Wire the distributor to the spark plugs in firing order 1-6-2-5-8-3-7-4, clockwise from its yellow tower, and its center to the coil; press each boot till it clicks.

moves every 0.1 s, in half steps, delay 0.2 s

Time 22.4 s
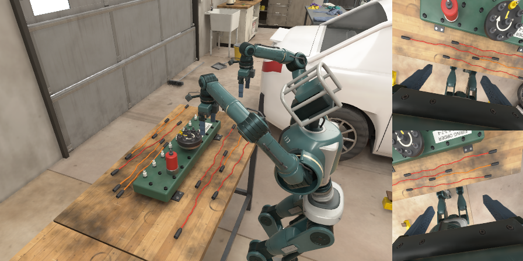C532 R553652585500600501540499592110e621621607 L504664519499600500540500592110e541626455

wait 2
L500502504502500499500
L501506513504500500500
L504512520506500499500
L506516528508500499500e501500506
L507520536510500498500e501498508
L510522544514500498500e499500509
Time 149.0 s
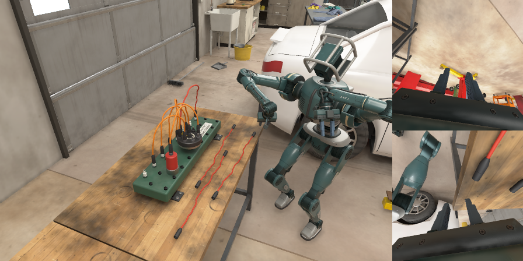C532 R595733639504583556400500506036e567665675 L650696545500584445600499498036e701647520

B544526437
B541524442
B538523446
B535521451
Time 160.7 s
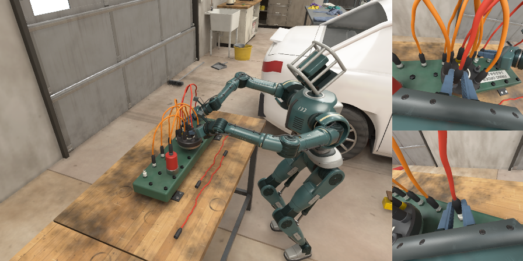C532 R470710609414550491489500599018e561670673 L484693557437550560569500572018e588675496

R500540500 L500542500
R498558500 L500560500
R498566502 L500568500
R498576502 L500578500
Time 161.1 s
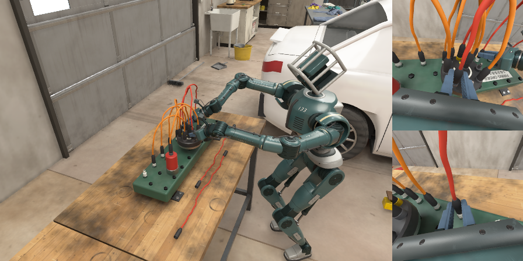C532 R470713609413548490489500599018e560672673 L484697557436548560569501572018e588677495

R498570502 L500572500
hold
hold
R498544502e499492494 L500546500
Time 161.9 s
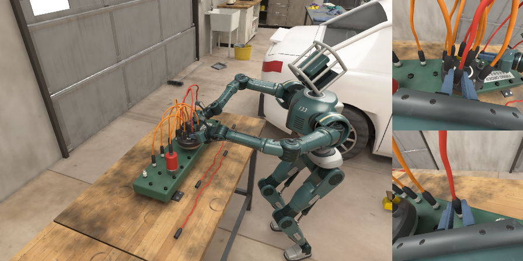C532 R470715609412546490489500599018e560673673 L484698557435546561569501573018e589678494

L500498500
R500498500500500498500
R502498500 L502498498
R516494501 L510494490
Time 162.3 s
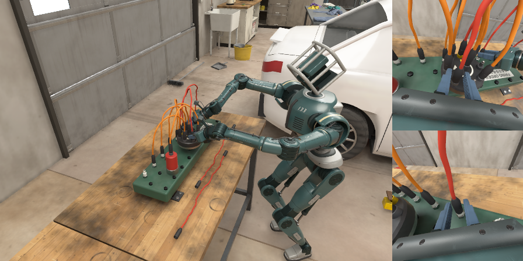C532 R470715609413549491490500599027e560673673 L484699557437549560569500572027e588677495

R532486504 L522488480498502500500
R550482505500500498500 L532484471496502499500
R562484503503498494500 L536484470494504499500
R577490499506496487500e517470527 L532492471486508498500
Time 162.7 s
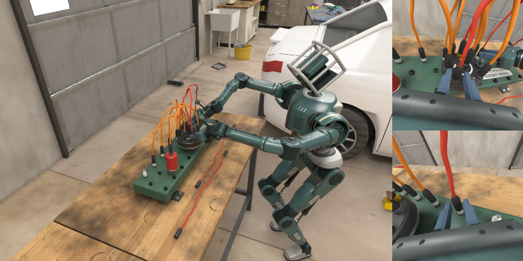C532 R473714609414550491489500599027e561671675 L486697555438550560569500572027e590676493

R592498498511492482500e519464522 L527502476478514498500
R606508496517490473500e519464520 L519518483466520496500e499478508
R614518498520486465500e518470515 L515528486458524495500e488476522
R605518506521484463500e518474515 L512526488456526494500e483476527
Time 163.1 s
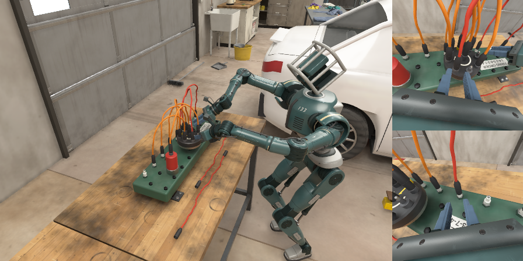C532 R489711609418557490486497599027e565666681 L493695549442556558573506568027e594673488

R586516521521484463500 L515526484456526494500e485478528
R565512536523484461500 L515524482454526496500
R553512546523482459512 L514524480454528496512
R547512545523480459500 L514528480452528496500
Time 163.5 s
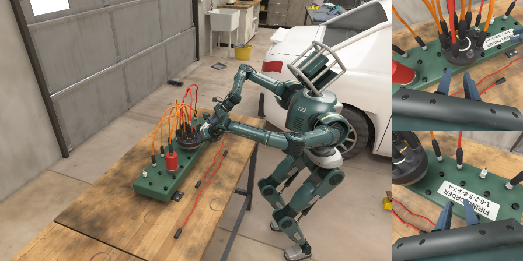C532 R510714611435576492474487596027e569660685 L496701546454575548584521549027e591668493

R547514543523480461500 L512530480452526496500
R548516541523480461500 L512530478452526498500
R547518545523480461500 L511528473452526498500
R547518547523480459500 L511528470452528498500e494482521
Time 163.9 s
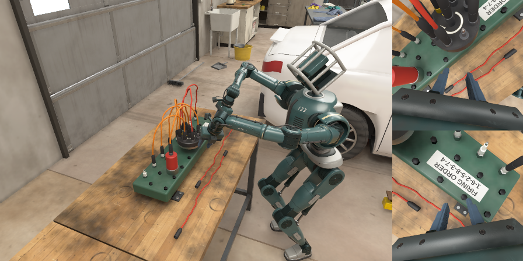C532 R521717620460592500457482588039e571659689 L499706542464589527592531522039e588665499

R548518551525480460500 L510530467452528496500e494482523
R548520551525480462500 L510532465452526496500
R547524553523482461500e498502498 L506536465454526496500
R546526553523482461500 L504540464454528496500
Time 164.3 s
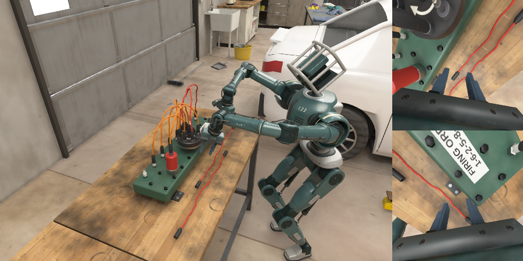C532 R531720630487598512439482577039e571660690 L501712536469595501595531493039e587662504

R544524550523482461500 L500544464452526494500
R540522550525482462500 L487542467453526492500
R536520549525482464500 L474540473455524490500
R530518540522484467500 L469538480461520489500
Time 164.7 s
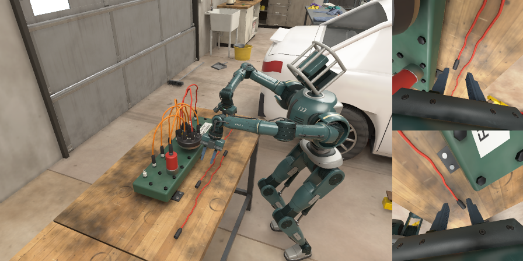C532 R541725640511595528425489566039e571661689 L502720528470592475591521465039e585662507

R523520530519488473500 L472538485469514490500
R513524519511492484500 L481536491483510495500e484524534
R506526509 L491532496492504499500
R504518503502500498500 L496518499
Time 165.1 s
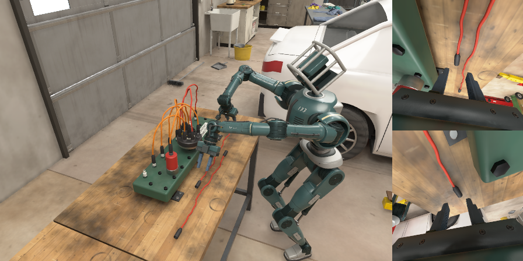C532 R547729649529585545417499556039e568664687 L497729524471584454586501449039e580668518

L500506502500500500500
L500500500
hold
R500502500498500502500 L498502498500500500497
